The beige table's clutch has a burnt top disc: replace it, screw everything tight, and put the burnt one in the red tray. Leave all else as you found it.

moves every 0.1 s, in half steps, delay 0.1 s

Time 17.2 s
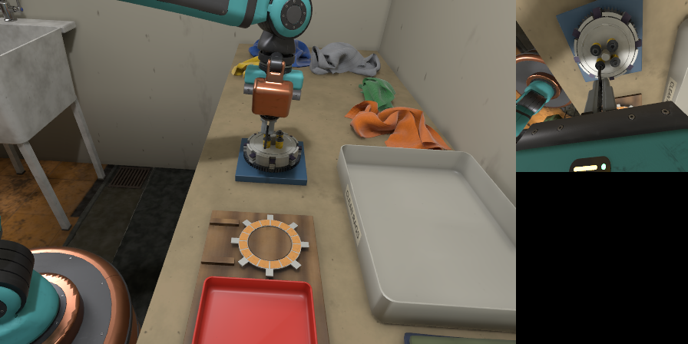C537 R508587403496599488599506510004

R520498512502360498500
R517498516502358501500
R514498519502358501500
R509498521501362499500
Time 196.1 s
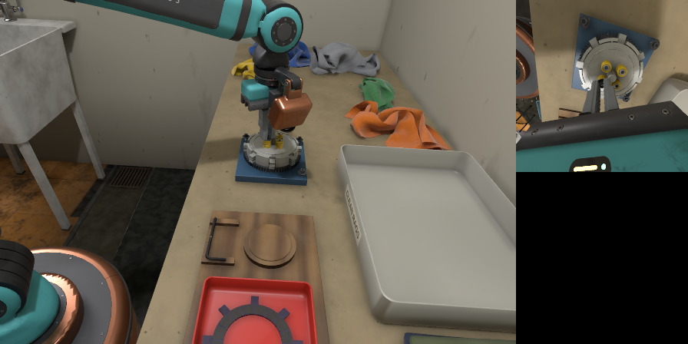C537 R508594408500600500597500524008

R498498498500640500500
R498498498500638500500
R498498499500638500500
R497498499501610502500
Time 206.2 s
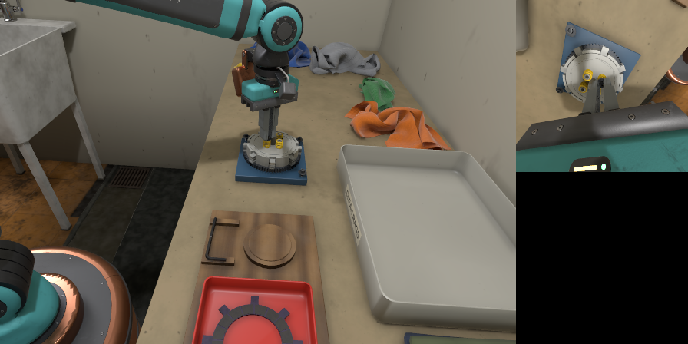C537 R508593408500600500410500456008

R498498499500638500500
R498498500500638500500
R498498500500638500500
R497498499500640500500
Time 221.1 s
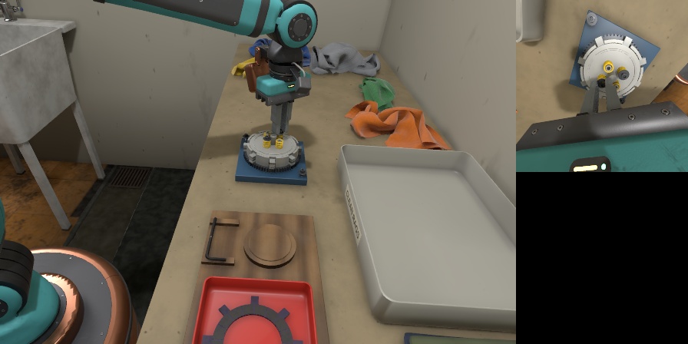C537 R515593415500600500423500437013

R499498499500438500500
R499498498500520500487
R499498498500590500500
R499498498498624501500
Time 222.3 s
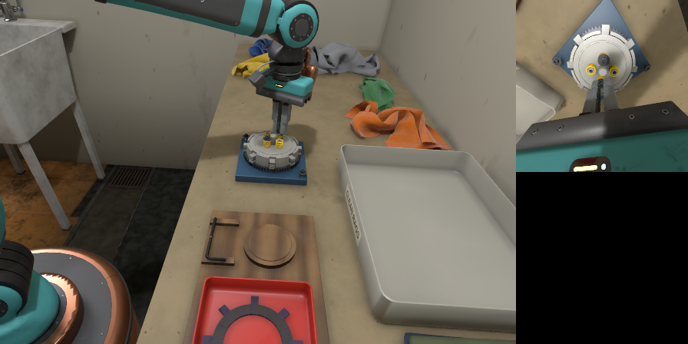C537 R515593415500600500420500560008

R499498499500638500500
R498498499498638499500
R498498499498638499500
R498498500498638500500
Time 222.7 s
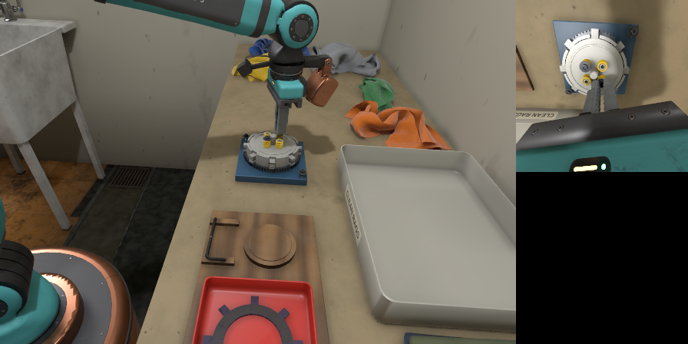C537 R515593415500600500488500599008

R498498500500638500500
R498498498500638500500
R499498498500640500500
R499498498500640500500
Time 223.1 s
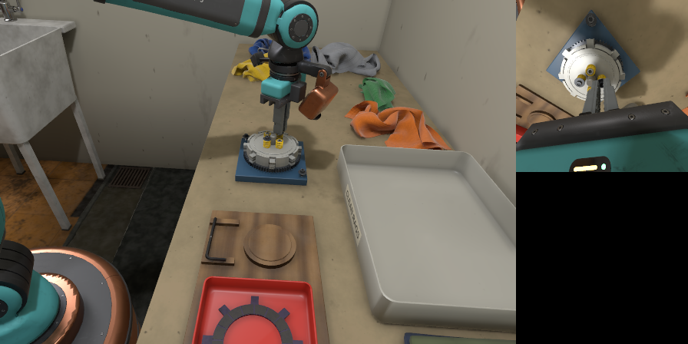C537 R515593415500600501572500570008

R499498499499638501500
R498498499499638502500
R498498499499638502500
R498498500500638500500
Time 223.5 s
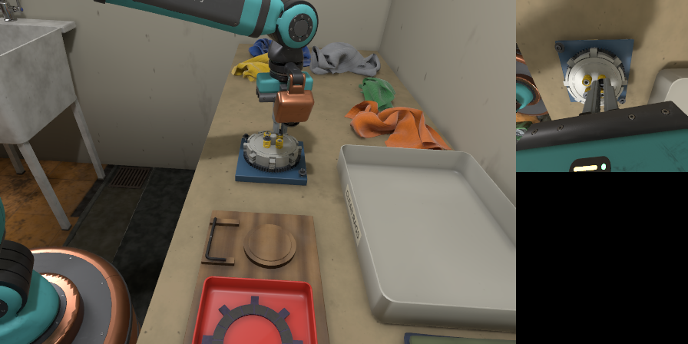C537 R515593415500600500600500506008

R498498500500638500500
R498498499500638500500
R499498498500610500500
R499498498500568500500
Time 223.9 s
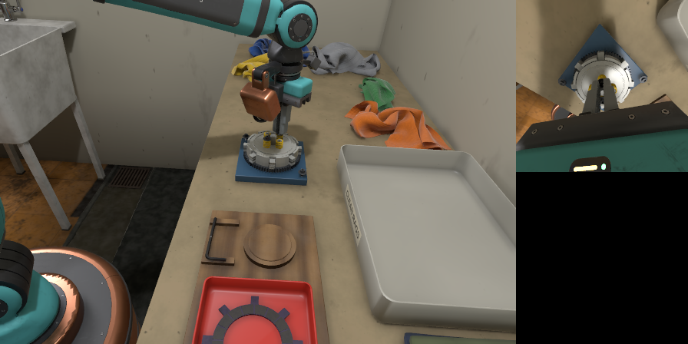C537 R515593415500600500573500432008

hold
hold
hold
R498498499500492500510
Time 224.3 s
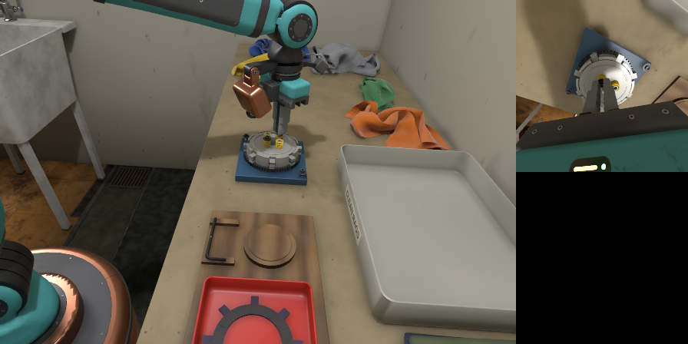C537 R515593415500600500558500419008

R498498499500454500506
R498500499500410500500
R498498499500378500500
R497496500500366500500
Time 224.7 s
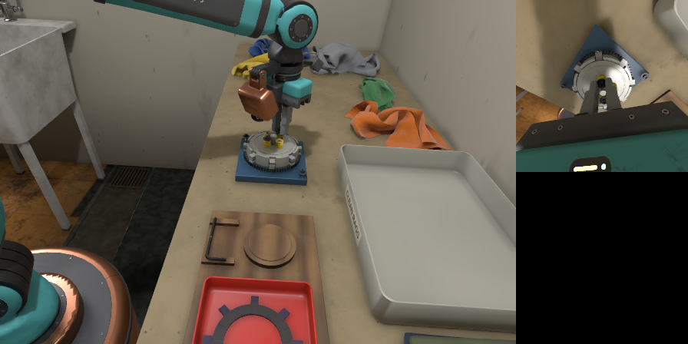C537 R515594414500600500580500441014

R498496501500362500500
R498496501500362500500
R498498500500362500500
R498498498500362498500
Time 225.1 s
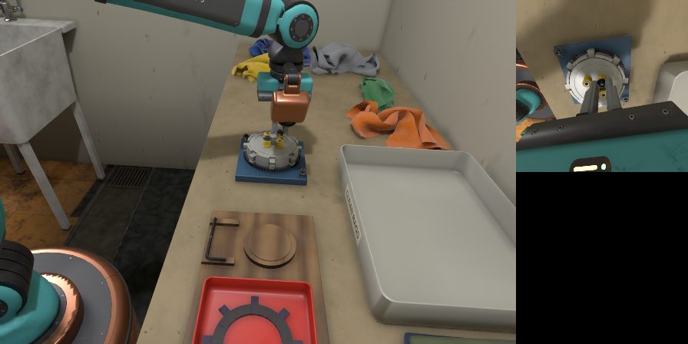C537 R515593415499600500599501517014

R498498499501360498500
R498496499501360498500
R498496499500362500500
R499498498500362500500
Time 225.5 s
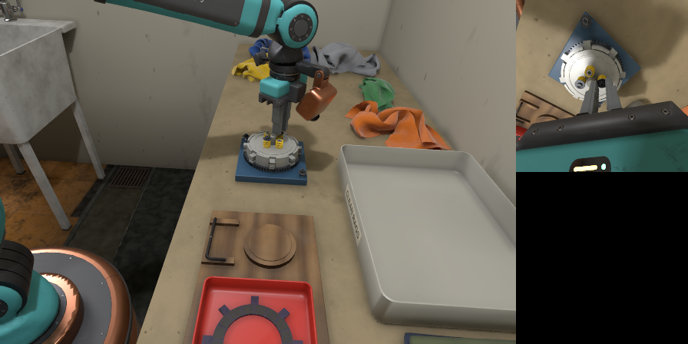C537 R515593415500600500555500583014

R499498498500362500500
R498498501502362499500
R498498500502362500500
R498498500500362500500
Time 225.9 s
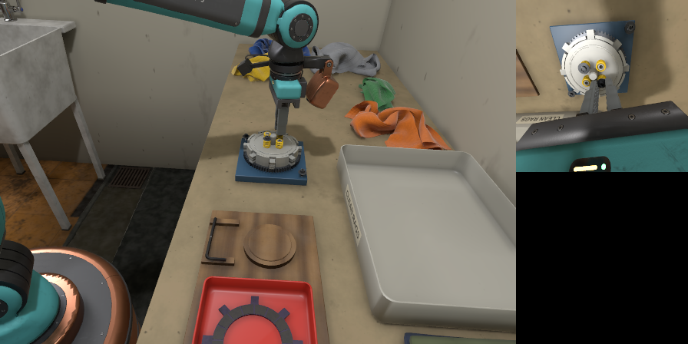C537 R515593415500600500478500598014

R499498497500362500500
R498496499500362500500
R499496499500362500500
R499496498500360500500
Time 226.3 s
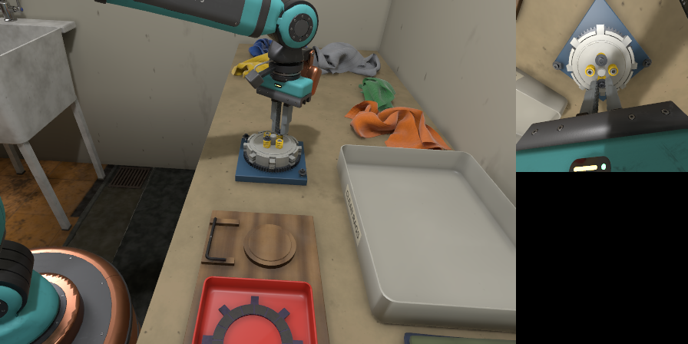C537 R515593415500600500414500551014

R499498498500360500500
R500498498500362500500
R498498500500362500500
R498498500500362500500
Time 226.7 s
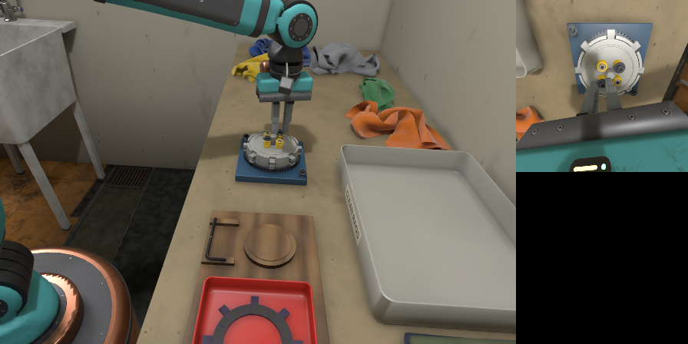C537 R515593414500600500404500472014

R498498499500366500500
R498498499500374500500
R499498499500438500500
R497498499501520502486
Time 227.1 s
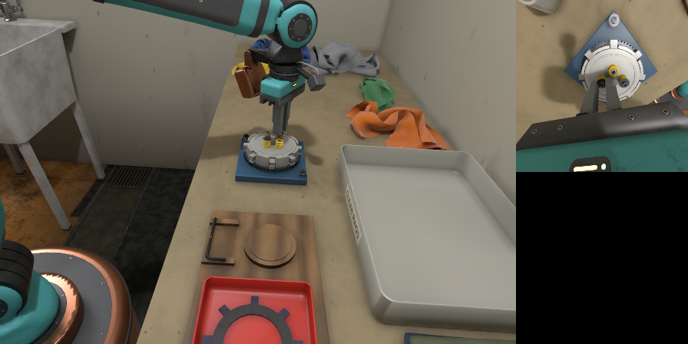C537 R515593414501600500453500412014

R498498501501592502500
R497498499498626501500
R499498498498636501500
R498498499500638500500
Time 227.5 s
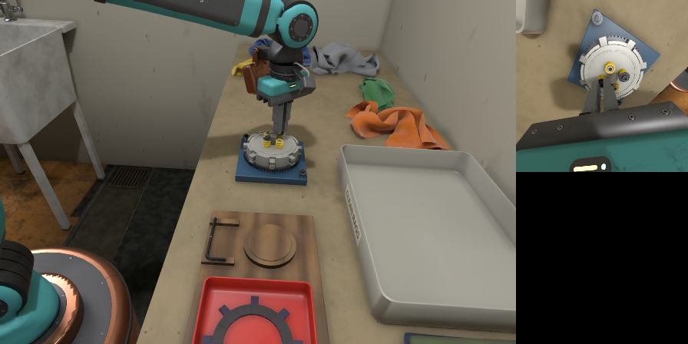C537 R515593415500600500416500445008

R498498499500638500500
R498498499501638498500
R498498500500638500500
R498498500500638498500
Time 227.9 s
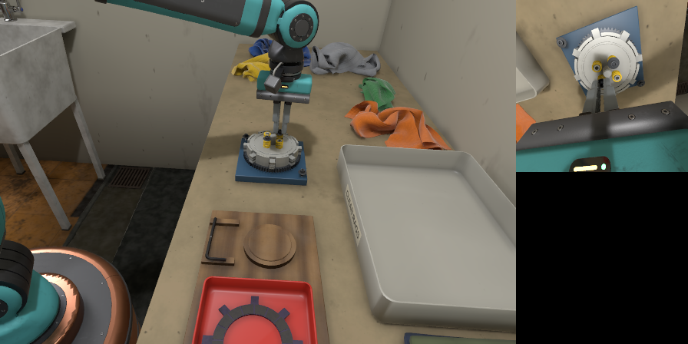C537 R515593415500600500403500523008

R498498501500638500500
R499498498500640500500
R499498499500640500500
R498498499498638499500
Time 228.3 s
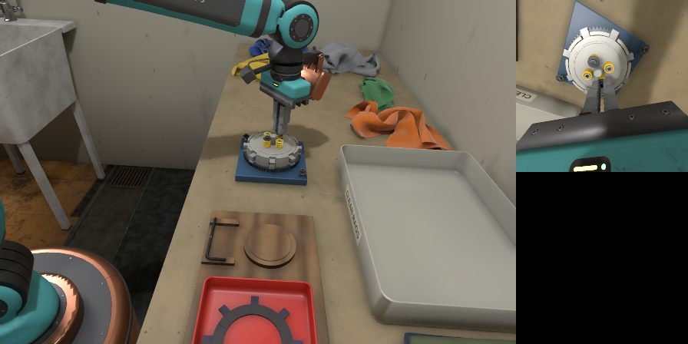C537 R515593415499600500450499587008

R498498499498638499500
R498498500498638500500
R498498500500638500500
R500498498500638500500
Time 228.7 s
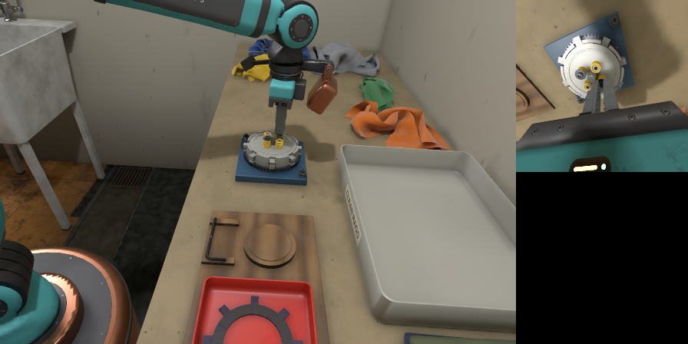C537 R515593415500600500529500596008

R499498498500638500500
R499498498498640501500
R499498499499640501500
R498498499499638502500
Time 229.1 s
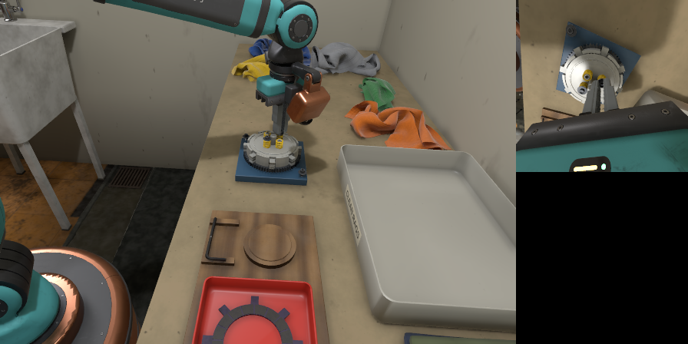C537 R515594415500600500589500545008

R498498499500638500500
R498498500500638500500
R498498498500638500500
R498498499500638500500
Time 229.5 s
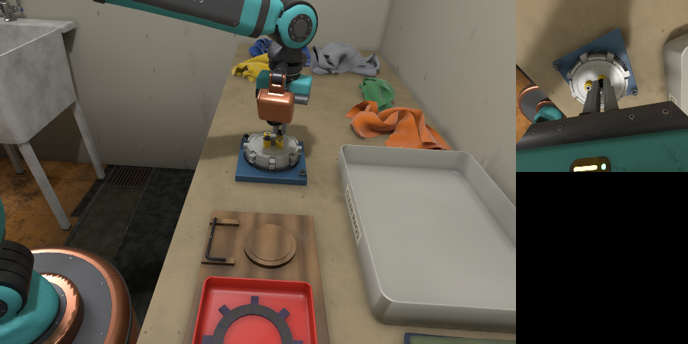C537 R515594415500600500594500466008

R499498498500610500500
R499498498500568500500
hold
hold
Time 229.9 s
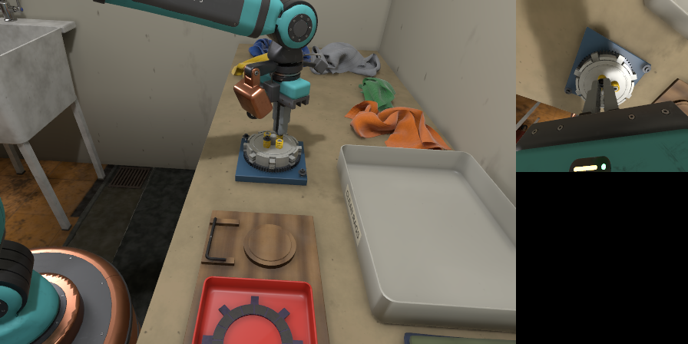C537 R515594415501600500560500420008

hold
R498498499500492500510
R498498499500454500506
R498498499500410500500
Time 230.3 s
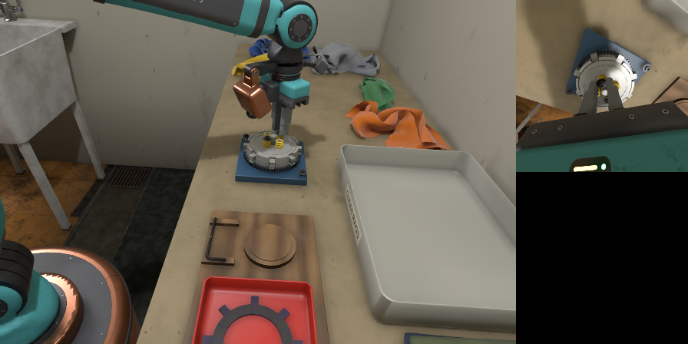C537 R515594415500600500564500423014

R498496499500378500500
R497496500500366500500
R497496499500362500500
R498496501500362500500
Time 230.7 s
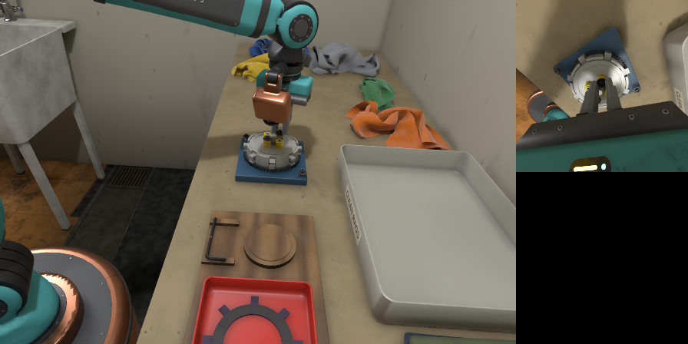C537 R515593415500600500599500486014

R498496500500362500500
R498498500500362498500
R498498499501360498500
R498498499501360498500
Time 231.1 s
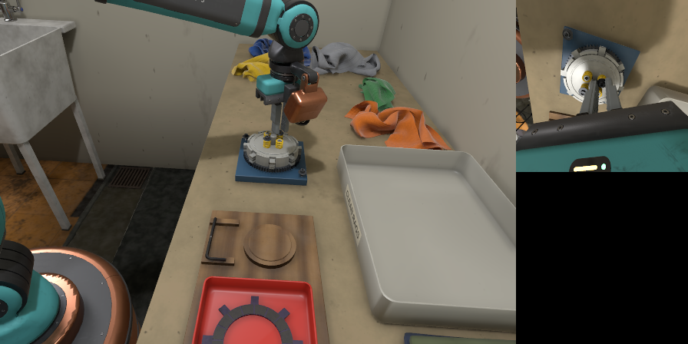C537 R515593415500600500584500554014

R498498499500362500500
R499498498500362500500
R499496498500362500500
R499496498502362499500
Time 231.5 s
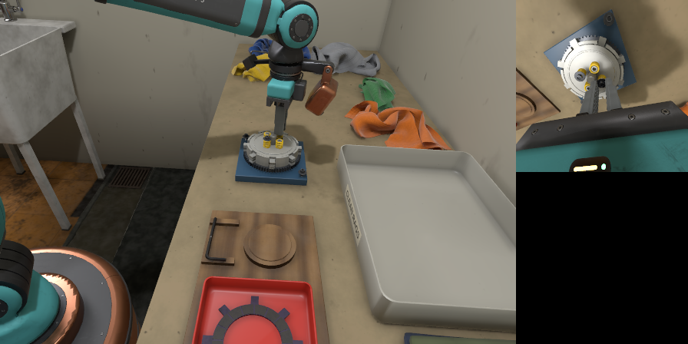C537 R515594415500600500518500598014

R498496500502362500500
R498498500500362500500
R498498499500362500500
R498498499500362500500
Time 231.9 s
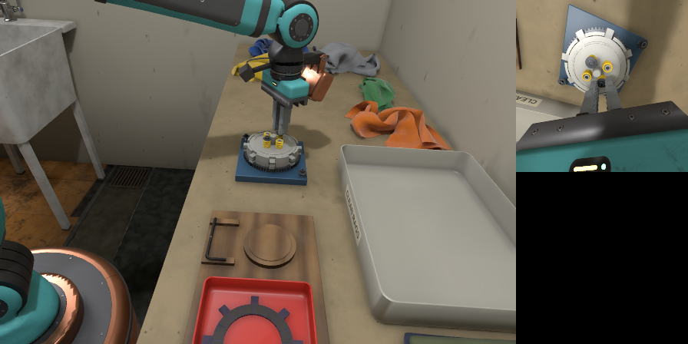C537 R515593415500600500441500581014

R499498499500362500500
R499498498502360499500
R499498498502360499500
R498498499500362500500
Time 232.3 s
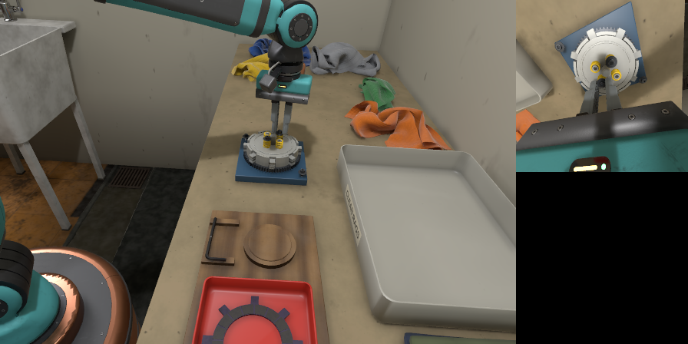C537 R515593414500600500400500502014

R498498500500362500500
R498498500500362500500
R498498499500366500500
R498498499500374500500
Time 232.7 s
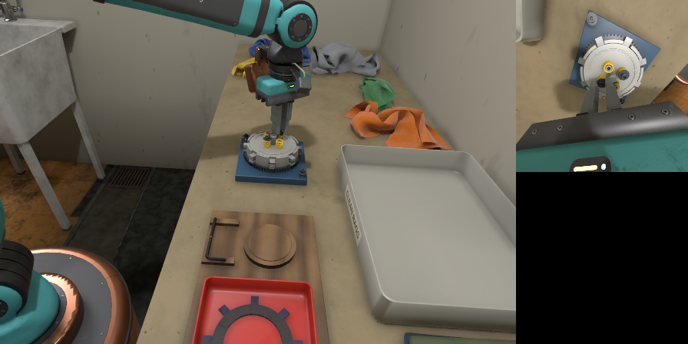C537 R515593414501600500429500429014

R499498499499438501500
R500498500498520501486
R500498500500592500500
R498496501500626500500
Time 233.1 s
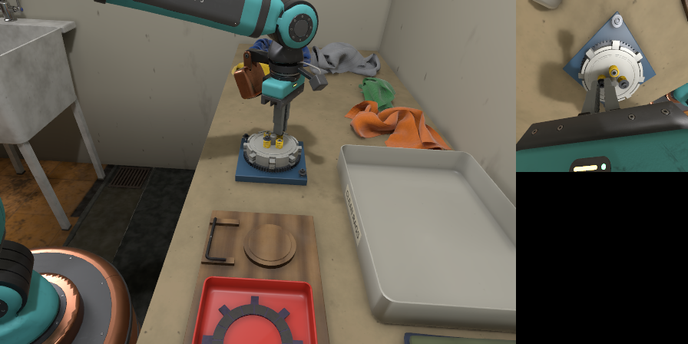C537 R515594415500600499436500423008

R497496500500636500500
R498496499500638500500
R498496499501638498500
R498496499501638498500
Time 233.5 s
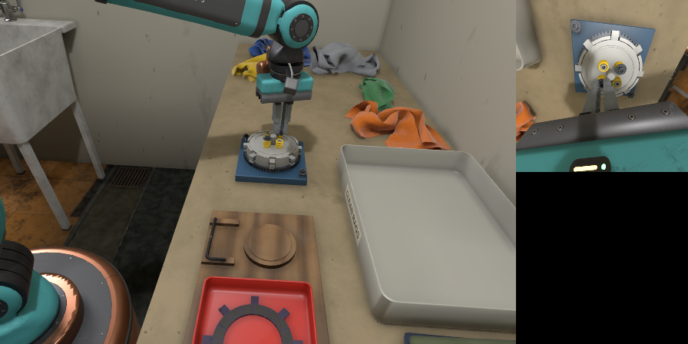C537 R515594414499600500400499493008

R498496500500638498500
R498496500500638500500
R498496501500640500500
R499496498500640500500
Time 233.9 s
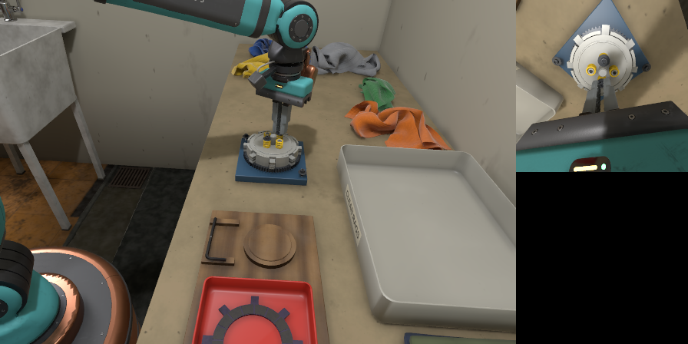C537 R515594415500600500420500559008

R499496499500638500500
R498496499500638500500
R498496499498638499500
R498496500498638500500
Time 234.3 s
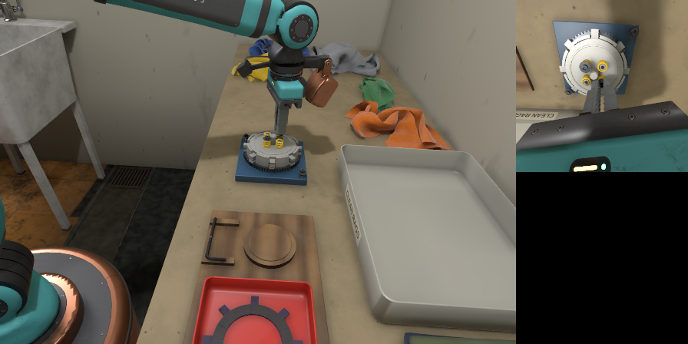C537 R515594415499600500488499599008

R500496500498638500500
R500496498500638500500
R499496498500640500500
R499496498500640500500
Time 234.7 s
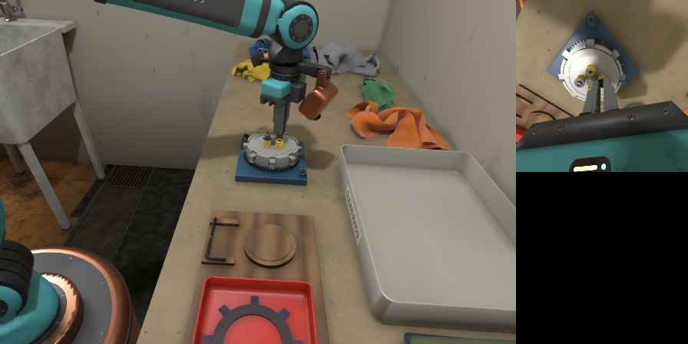C537 R515594415500600500564500577008

R499496499500638500500
R498496499500638500500
R498496499499638502500
R498496498500638502500
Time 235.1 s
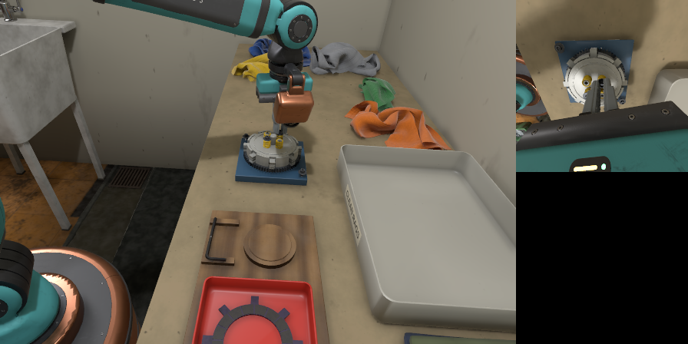C537 R515594415500600501600500496008

R498496498500638502500
R498496499500638500500
R499496498498610501500
R499496498498568501500
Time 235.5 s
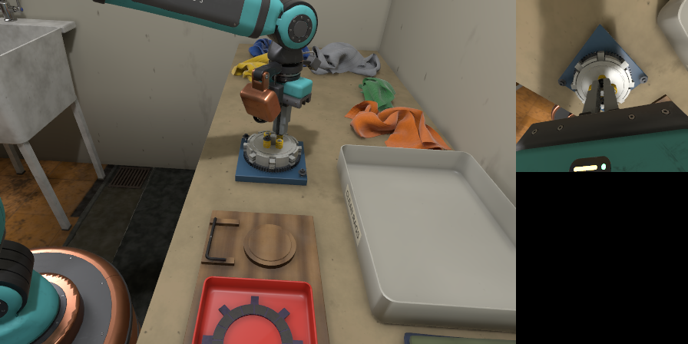C537 R515594415501600500573500432008

hold
hold
hold
R500494497500496500510
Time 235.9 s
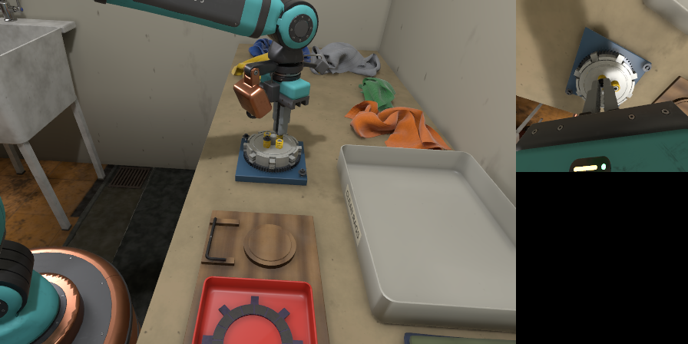C537 R515594415500600500558500419008

R503480492500474500508
R506466485500448500500
R512468474501414498500
R518480465501390499500
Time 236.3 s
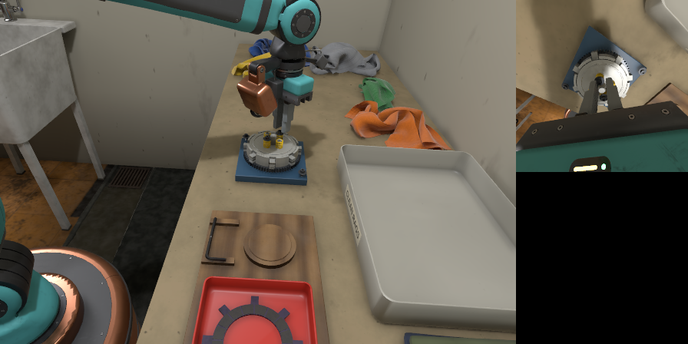C537 R516590413500600500572500431016

R521492459500374500500
R524498458500368500500
R523498458499368498500
R522496458500368498500
